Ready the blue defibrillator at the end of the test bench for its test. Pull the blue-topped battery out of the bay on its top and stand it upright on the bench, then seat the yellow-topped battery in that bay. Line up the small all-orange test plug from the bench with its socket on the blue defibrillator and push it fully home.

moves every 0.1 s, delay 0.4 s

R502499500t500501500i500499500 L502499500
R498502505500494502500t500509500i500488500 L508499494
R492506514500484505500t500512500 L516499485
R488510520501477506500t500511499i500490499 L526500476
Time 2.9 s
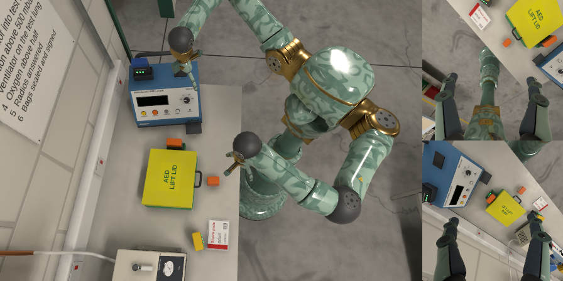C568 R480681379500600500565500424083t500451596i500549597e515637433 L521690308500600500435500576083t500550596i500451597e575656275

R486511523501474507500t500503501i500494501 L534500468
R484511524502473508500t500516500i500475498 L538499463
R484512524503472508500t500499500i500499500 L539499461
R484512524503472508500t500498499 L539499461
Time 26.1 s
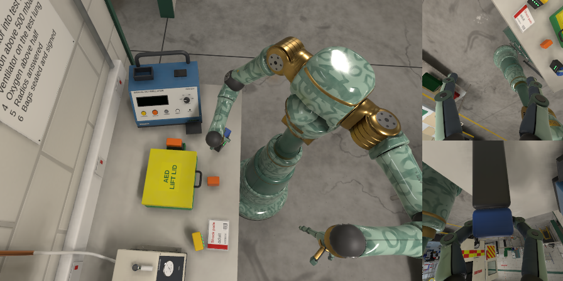C568 R516783373529582550417496556029t500481596i500520596e524724407 L570690255500600500435500576083t500550596i500451597e630662263

R498499495511491493500e493496469
R498498496508493495500e496496475
R499498498e498499486
R500498500501499499500
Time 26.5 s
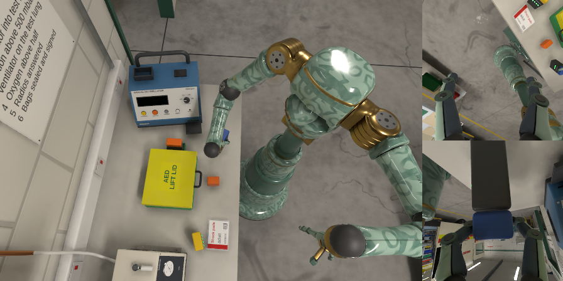C568 R514783371530568567409498542028t500481596i500520596e519723395 L570690255500600500435500576083t500550596i500451597e630662263

hold
hold
R501505500
R500511499e500499486
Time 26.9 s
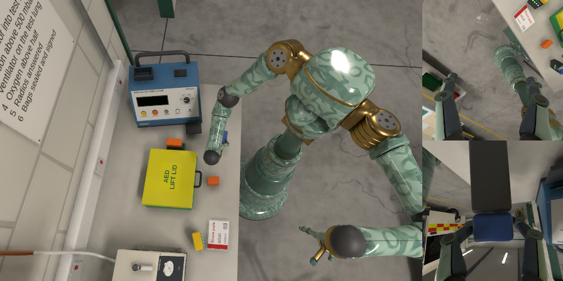C568 R514783370528561574407500536028t500481596i500520596e518722389 L570690255500600500435500576083t500550596i500451597e631662263

R499512498
R499509497
R499506496
R499504495
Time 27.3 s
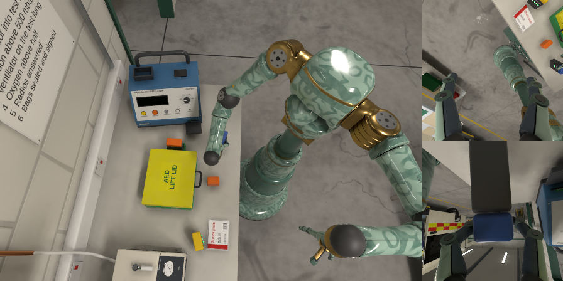C568 R514785370529561574407500536028t500481596i500520596e519722387 L570690255500600500435500576083t500550596i500451597e630662263

R499503496
R499502498
hold
hold
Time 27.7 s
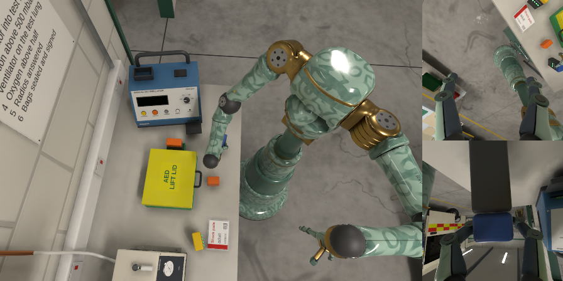C568 R513789367529561574407500536028t500481596i500520596e520722381 L570690255500600500435500576083t500550596i500451597e630662263

hold
hold
R501500502t500525488i500464479
Rt500509497i500485496
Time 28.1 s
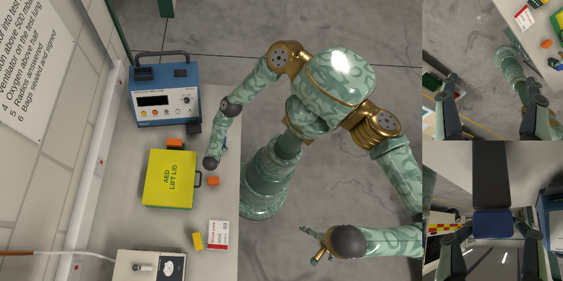C568 R512790366529561574407500536028t500481596i500520596e521722379 L570690255500600500435500576083t500550596i500451597e630662263

Rt500499500i500501500
Rt500497500i500503500
Rt500495500i500504500
Rt500484500i500514500
Rt500486500
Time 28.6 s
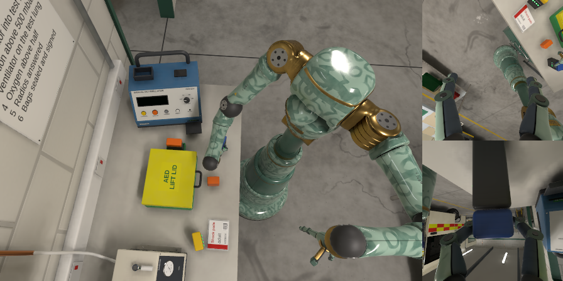C568 R513790366528561574407500536030t500480596i500521596e521722379 L570690255500600500435500576083t500550596i500451597e630662263

Rt500491500i500509500
hold
hold
hold
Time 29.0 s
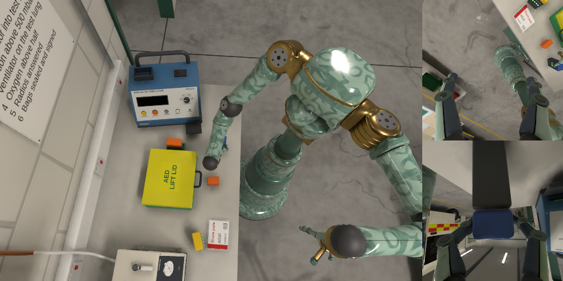C568 R513790367529561574407500536050t500469596i500530597e521722379 L570690255500600500435500576083t500550596i500451597e630662263

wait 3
R499488498i500499500
R498476494498500500500
R496469484492498501500e478485512
R494465473485496501500e472477507
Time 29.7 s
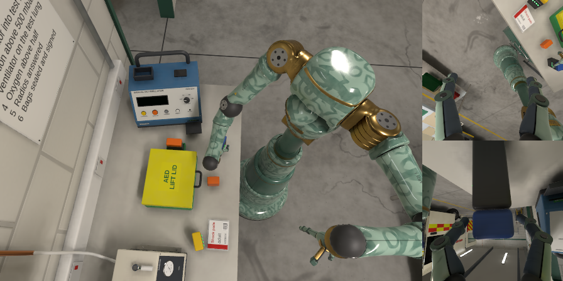C568 R513790367529561574407500536061t500464596i500535597e521722379 L570690255500600500435500576083t500550596i500451597e630662263

R492464467481496501500e472472502
R492465464479496501500e477474499
R492466463478495500500
R492467462478495500500
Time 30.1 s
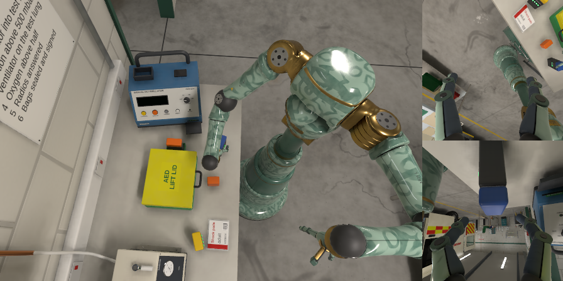C568 R510778359525570567406503533060t500464596i500535597e512716384 L570690255500600500435500576083t500550596i500451597e630663263

R492467462479495501500
R491467462479495501500
R491468462478495501500
R491468461478495501500
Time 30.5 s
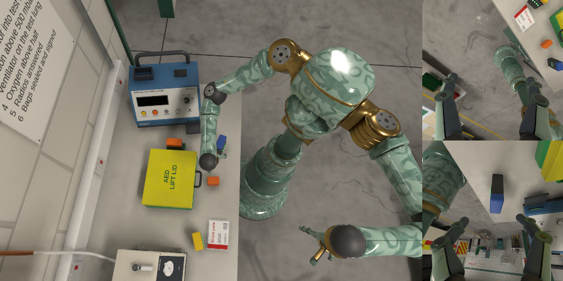C568 R506764342520588543404510525060t500464596i500535597e504707384 L570690255500600500435500576083t500550596i500451597e630662263

R491468461478495501500
R491469461478495501500
R491470462479495501500
R490470461479495501500
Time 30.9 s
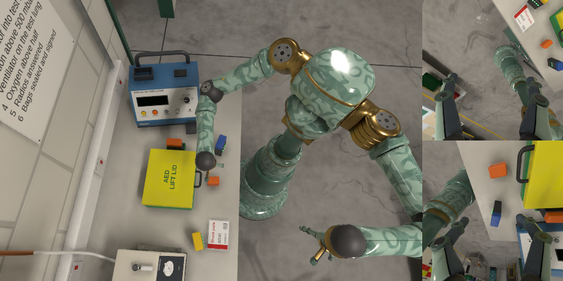C568 R502750324516598514402514513060t500464596i500535597e502702381 L570690255500600500435500576083t500550596i500451597e630662263

R490470461478495501500
R491470461478495501500
R491470462478496501500
R491470461478496501500
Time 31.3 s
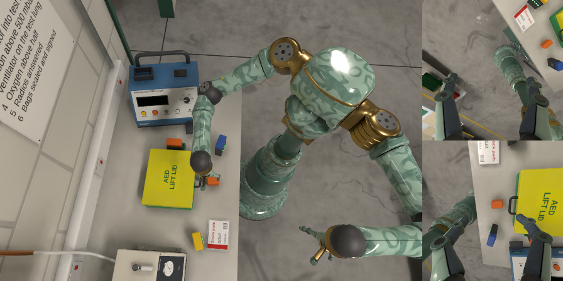C568 R497737307514598484401514501060t500464596i500535597e500697376 L570690255500600500435500576083t500550596i500451597e631662263

R491470461478495501500
R491470461479495501500
R491471462479495502500
R491473464480495501500
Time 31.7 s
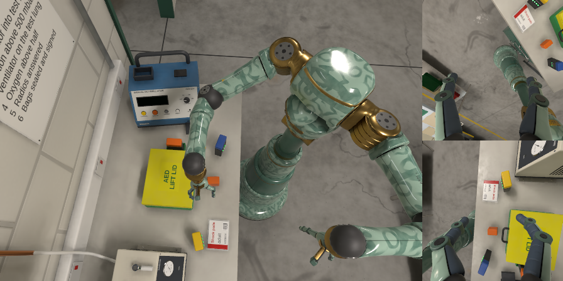C568 R492724289514588454401510490060t500464596i500535597e501694370 L570690255500600500435500576083t500550596i500451597e631662263

R493476470483496501500
R495482478487497501500
R498490489492499500500
R500496499497500500500
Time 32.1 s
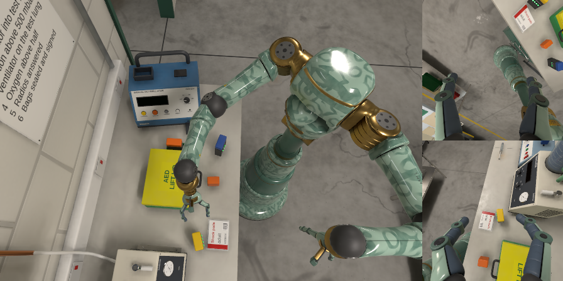C568 R488712271516571431402504480060t500464596i500535597e505690359 L570690255500600500435500576083t500550596i500451597e631662263

hold
hold
R501499502
R501499502
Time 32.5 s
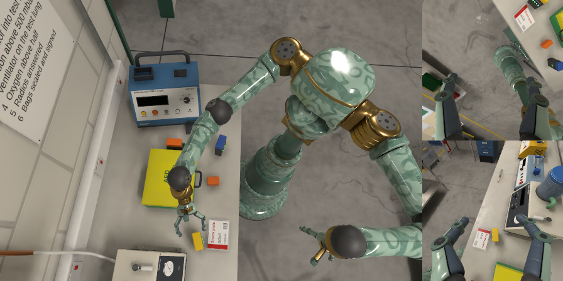C568 R486707264517561423402500478060t500464596i500535597e507688354 L570690255500600500435500576083t500550596i500451597e631662263

L501500502
R501503503e502502497 L500503502e497506499
R501507503e501506497 L500508502e496513499
R501512503e500510498 L500512502e496518499
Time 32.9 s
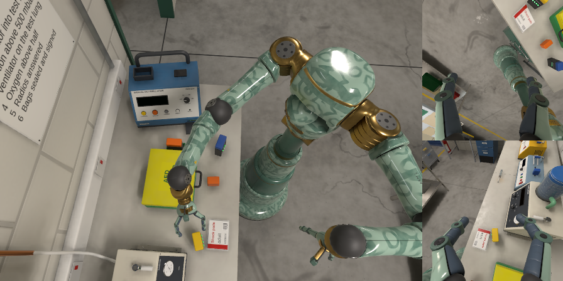C568 R486707264517562423402500478060t500464596i500535597e507687354 L570690255500600500435500576083t500550596i500451597e631662263

R500515503e500513498 L500515502e496522499
R500519503e500516498 L500519502e497523499
R501523503e501519498 L501523502e497525499
R501521503e501518498 L501521503e497523499
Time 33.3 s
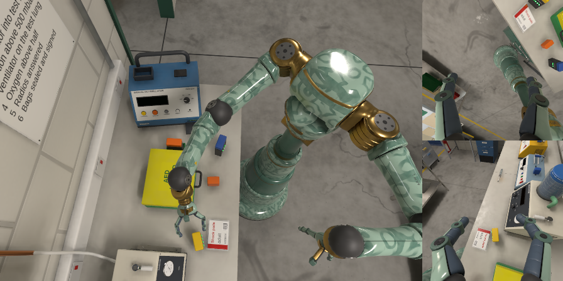C568 R486710264517562423402500478060t500464596i500535597e507691354 L570693255500600500435500576083t500550596i500451597e630667263

R501518502e500516497 L500518503e497521499
R500518503e500517497 L500518502e496523499
R500520503e501518498 L500520502e496523499
R501518503e500517498 L500519502e497521499
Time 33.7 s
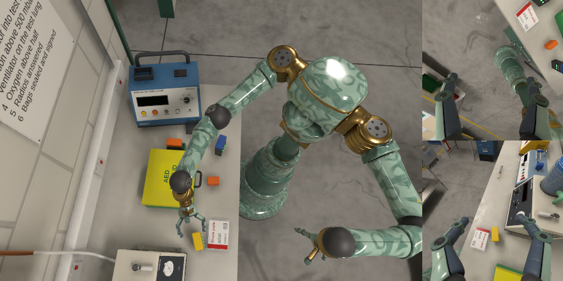C568 R486720264517562423402500478060t500464596i500535597e507699354 L570703255500600500435500576083t500550596i500451597e630677262

R501517502e500517498 L500517502e497520499
R501519502e500519497 L500518502e496523499
R501520503e500521498 L500520502e496525499
R501521503e500520498 L500521502e497524499
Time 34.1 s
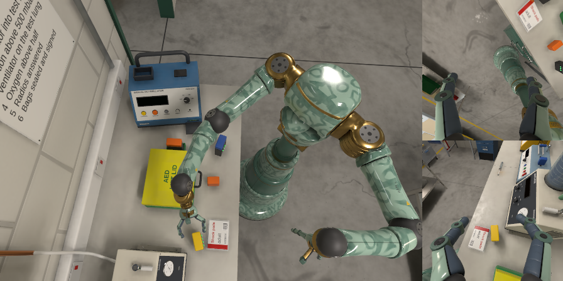C568 R486728264517562423402500478060t500464596i500535597e506707355 L570711255500600500435500576083t500550596i500451597e630687262

R501520502e501519498 L501520502e497522499
R501518502e500519497 L501519502e497522499
R501519503e500520498 L500520502e497524499
R501518503e500519498 L500518502e496522499
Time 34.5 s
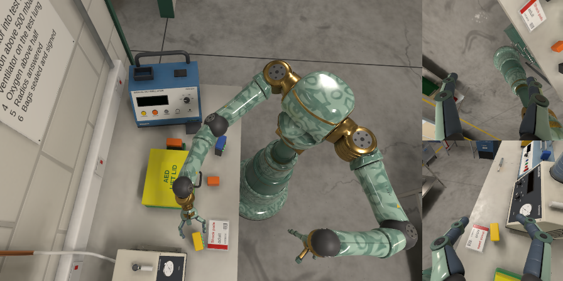C568 R486737264517562423402500478060t500464596i500535597e505716355 L570720255500600500435500576083t500550596i500451597e629697262

R501518502e500518498 L500517502e497521499
R501519502e500519498 L500519502e497522499
R500519503e500519498 L500520502e497523499
R500518503e500518498 L500518502e497521499
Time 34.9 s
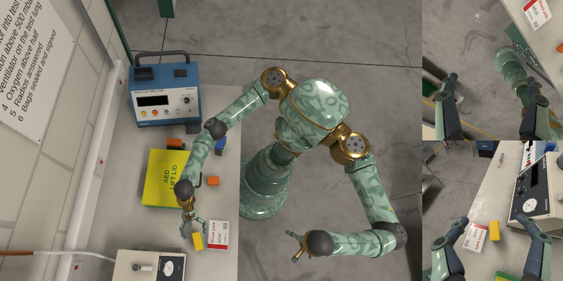C568 R486746264517562423402500478060t500464596i500535597e505724355 L570729255500600500435500576083t500550596i500451597e629706262

R501517503e500517498 L501517502e497520499
R501515502e499516498 L501515502e497518499
R501518502e499518498 L500518502e497521499
R501520502e499520498 L500520502e496523499
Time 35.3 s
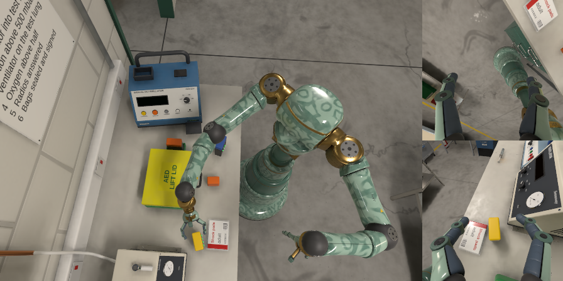C568 R486755264517562423402500478060t500464596i500535597e504733355 L570738255500600500435500576083t500550596i500451597e629715262

R501520502e499520498 L500520502e497523499
R500519502e499520498 L500519501e497523499
R500519503e499521498 L500520502e496524498
R501519503e499520499 L500519502e496524498
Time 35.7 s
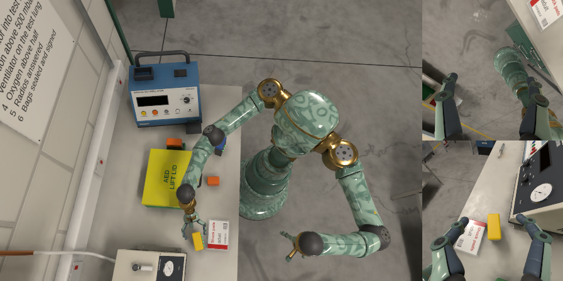C568 R486763264517562423402500478060t500464596i500535597e503741356 L570746255500600500435500576083t500550596i500451597e629724261

R501518502e499518499 L501518502e497522499
R501516502e498517498 L501517502e497521498
R501513502e498517498 L500514502e495521498
R501509502e498514498 L500510502e494518498
